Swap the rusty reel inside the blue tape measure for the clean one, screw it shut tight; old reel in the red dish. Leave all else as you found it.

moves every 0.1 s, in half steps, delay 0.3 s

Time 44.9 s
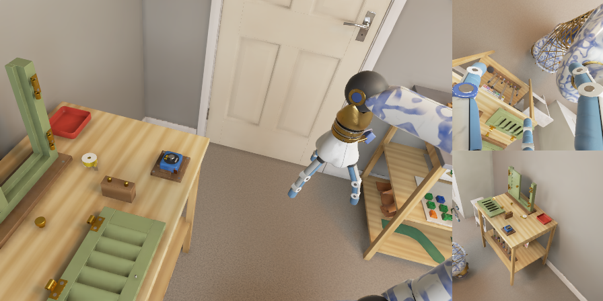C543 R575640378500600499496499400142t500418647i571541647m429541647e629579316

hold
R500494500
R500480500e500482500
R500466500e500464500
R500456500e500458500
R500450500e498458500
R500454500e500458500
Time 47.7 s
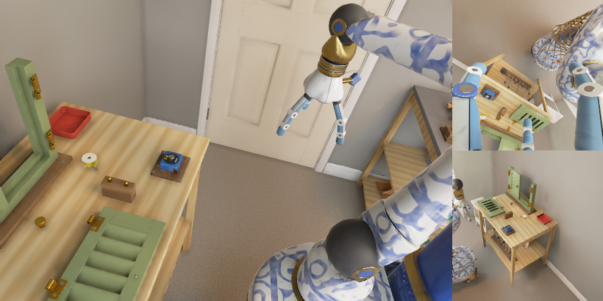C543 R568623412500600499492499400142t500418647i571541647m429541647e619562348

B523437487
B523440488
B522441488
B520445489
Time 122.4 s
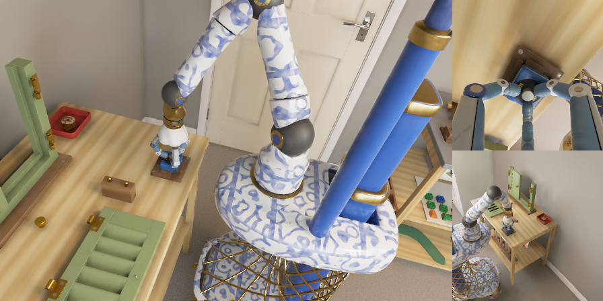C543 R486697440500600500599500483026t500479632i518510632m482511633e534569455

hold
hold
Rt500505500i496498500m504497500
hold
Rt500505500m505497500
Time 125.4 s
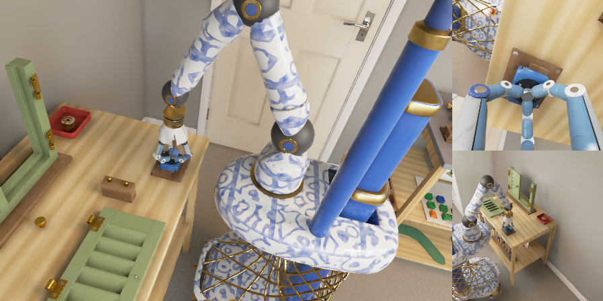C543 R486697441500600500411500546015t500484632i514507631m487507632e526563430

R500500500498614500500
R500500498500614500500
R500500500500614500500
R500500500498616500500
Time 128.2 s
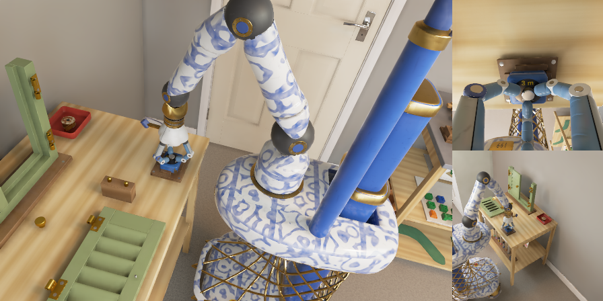C543 R486697442500600500563500578026t500479632i518510632m482510633e522564415

R500500500502384500500
R500500500502388500500
R500498500500388498500
R500500500500386498500
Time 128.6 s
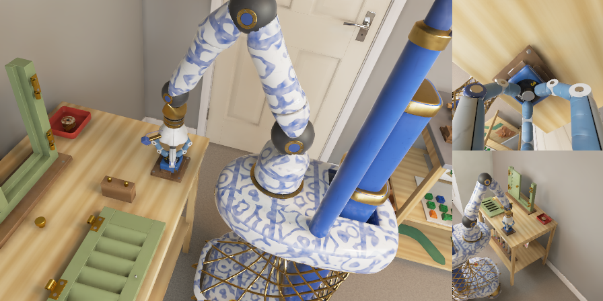C543 R486697441500600500491500600027t500479632i518511632m481511633e524563421

R500500502502386500500
R500500500502388500500
R500500500502386498500
R500500500500388498500
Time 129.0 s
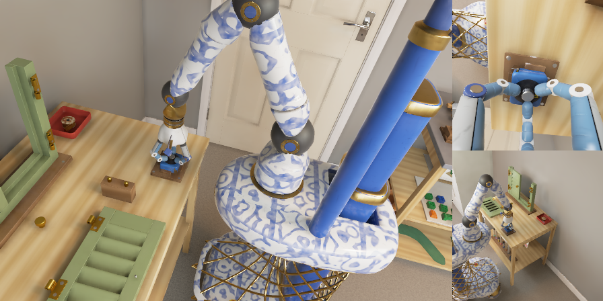C543 R486697441500600500412500547027t500479632i518511632m481511633e526563427

R500500500500388498500
R500500500502384498500e512504533
R500500500502386498500
R500500500502386498500
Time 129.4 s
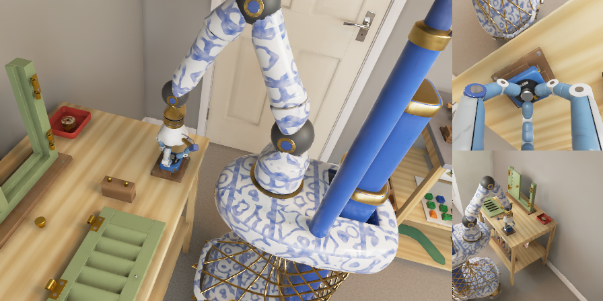C543 R486697441500600500408500462027t500479632i518511632m481511633e527563433

R500500500502388498500
R500500500500388498500
R502500500500386498500
R500500500502386500500
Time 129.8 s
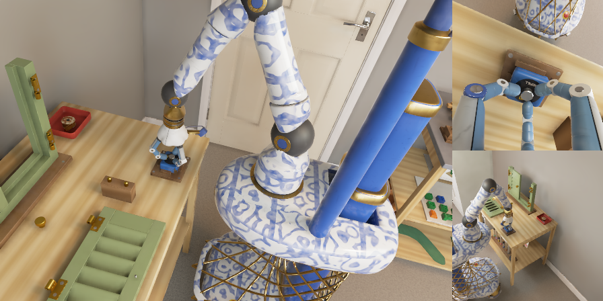C543 R486697441500600500472500404027t500479632i518511632m481511633e529564440

R500500500502386498500
R500500500502388498500
R500502500500386498500
R502502500500394498500
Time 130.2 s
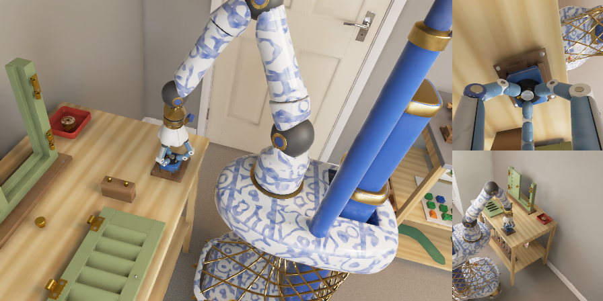C543 R486697440500600500557500418027t500479632i518511632m481511633e532566447

R500500500500434500500
R500500500500480500500
hold
R500500500
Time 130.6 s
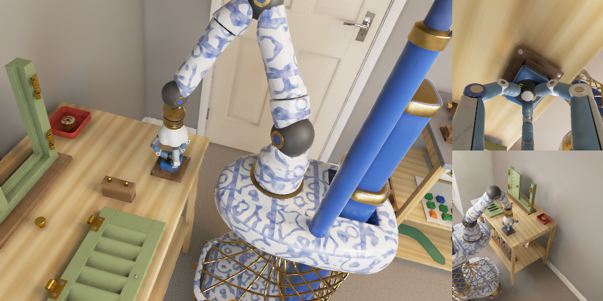C543 R486697440500600500599500484027t500479632i518511632m481511633e534569455

R500498500500500500500t500503500i498499500m502499500
Rt500505500i496498500m504498500
R500500500m504498500
Rt500504500i496497500m504498500
Rt500499500i496497500m504497500
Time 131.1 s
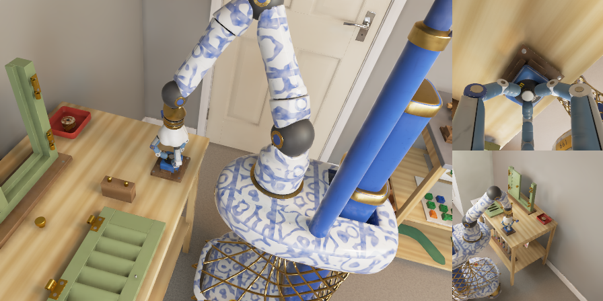C543 R486697440500600500599500488026t500479632i518511632m481511633e534569455

Ri501500500m504497500
Rt500501499i498499499m501499499
Rt500505498i495497497m504498497
R500500500500508500500t500506497i492496495m506497495
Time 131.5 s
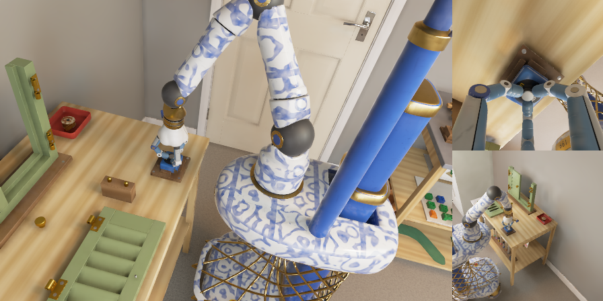C543 R486697440500600500599500488018t500483633i515509633m486508633e534569455

R500500500500550500500
R500500500500592502500
R500498500498612502500i493496496m506497496
R500498500498616502500t500505497i492495495m507496495
R500498500500614502500t500506497i491495494m508495495
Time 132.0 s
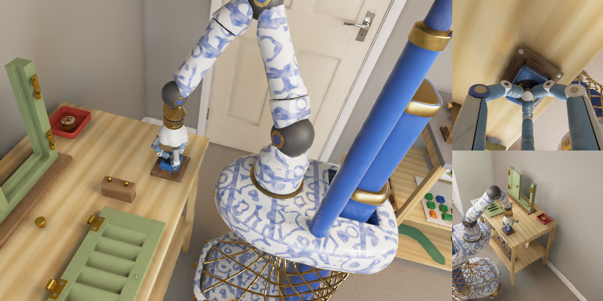C543 R486697440500600500596500471015t500484632i514508632m487507632e533569454

R500498500500614502500m508495494
R502498500498616502500
R500500500498614502500
R500500500498614502500
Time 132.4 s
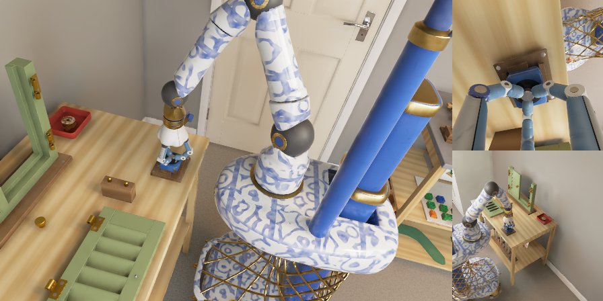C543 R486697441500600500540500408015t500484632i514507632m487507632e531566446

R500500500498614502500
R502498500498614500500
R500498498498614500500
R500500498498614502500
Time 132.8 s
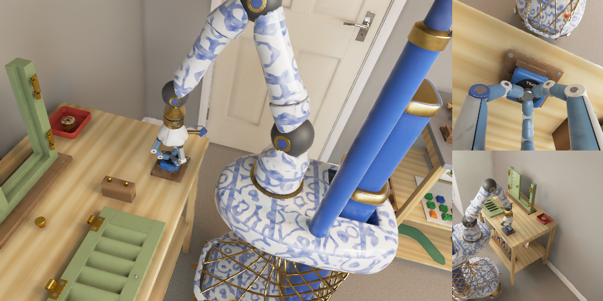C543 R486697441500600500453500412015t500484632i514507632m487507632e529564439

R500500500500614502500
R500500500498616500500
R500500498498616500500
R500500500498614500500
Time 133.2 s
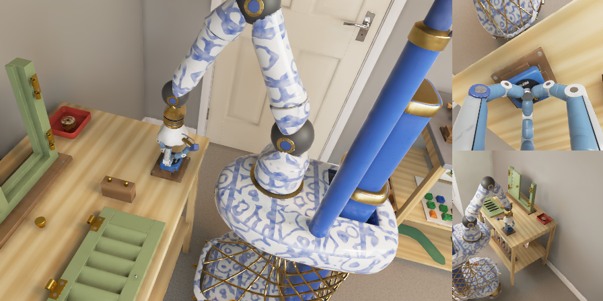C543 R486697441500600500402500480015t500484632i514507632m487507632e527563433

R500500500500614502500
R500500500500614502500
R500500498498614500500
R500500498498616500500
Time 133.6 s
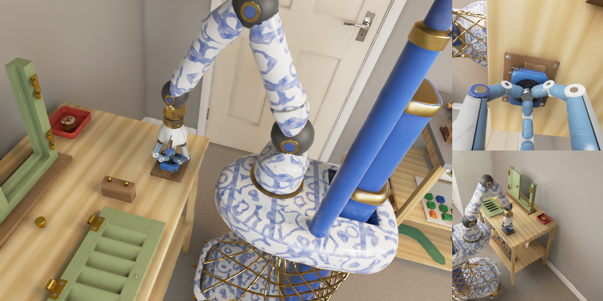C543 R486697441500600500423500564015t500484632i514508632m487507632e525563427

R500500498500612500500
R500500500500612500500
R500500500498614500500
R500500500498616500500
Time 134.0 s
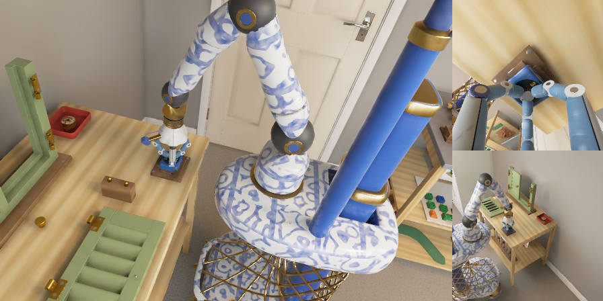C543 R486697441500600500502500600015t500484632i514508632m487508632e523564421

R502500500500616500500
R502500498500614500500
R500500500500614500500
R500500500500612498500
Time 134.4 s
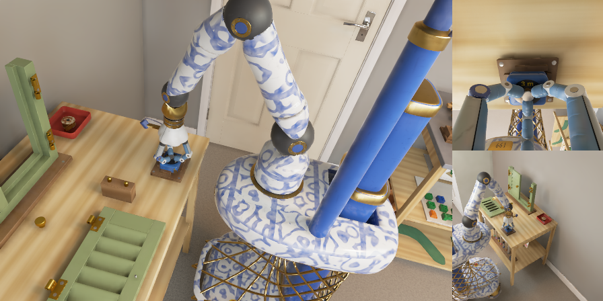C543 R486697442500600500571500571015t500484632i514508632m487507632e521565415

R502502500498606498500
R502500500500566500500
R500500500500522500500
Rt500505497i492496495m506496496
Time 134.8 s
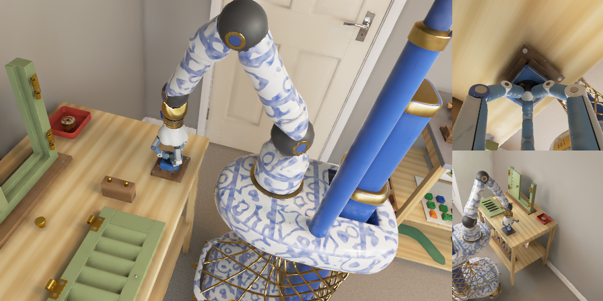C543 R486697442500600500598500479015t500484632i514507632m487507632e518567407

Rt500504498i494497497m505497497
Rt500503499i495497498m504497498
R502498500500498500500t500501499i498499499m501499499
R502498500500496500500t500499500i500500499m500500499
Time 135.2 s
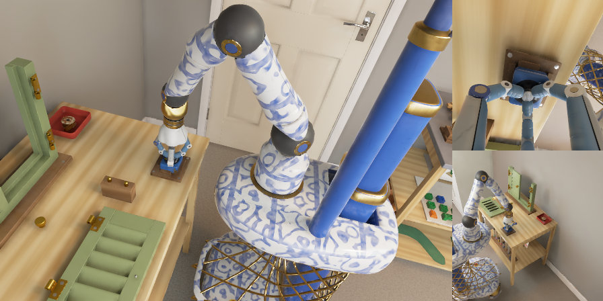C543 R486697442500600500587500451015t500484632i514508632m487507632e517568404

R500498500i501501499m499501499
R500498500500490500500t500499500i502501500
R500498500500450500500t500498500i502501500m498501500
R500500500502406500500t500496499i503501500m497502500
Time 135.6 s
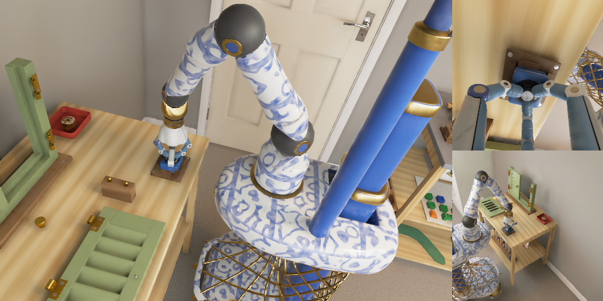C543 R486697442500600500588500452018t500483632i515508632m486507632e518568405

R500500502502388500500i502501500
R500498500500386500500t500498500m498502500
R500498500500386502500m498501501
R500498500500386502500t500500501i501501501
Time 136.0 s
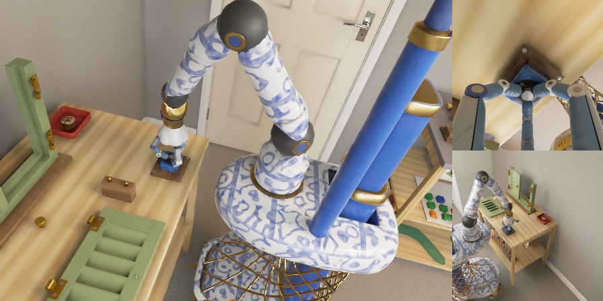C543 R486697442500600500600500500023t500480632i517509632m484509632e519567408

R500498500502388500500i501501500
R500500500502386500500
R500500500500386500500
R500498500500386500500
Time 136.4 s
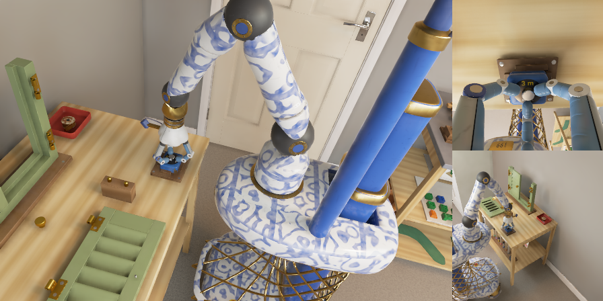C543 R486697442500600500563500577026t500478632i518510633m482510633e522565415

R500498500502388500500
R500500500502386498500
R500500500502388498500
R500500502500388500500
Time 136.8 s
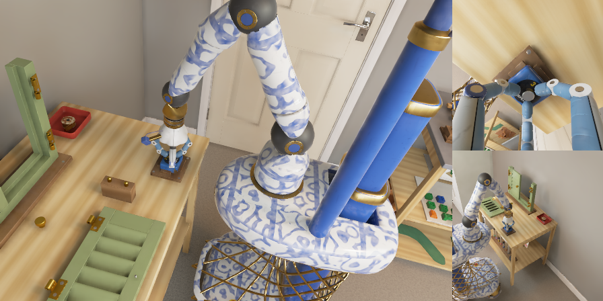C543 R486697441500600500480500598027t500478633i519511632m482510633e524564421

R500500500500388500500
R500500500502386498500
R500500500502386498500
R500500500502388498500e510502534
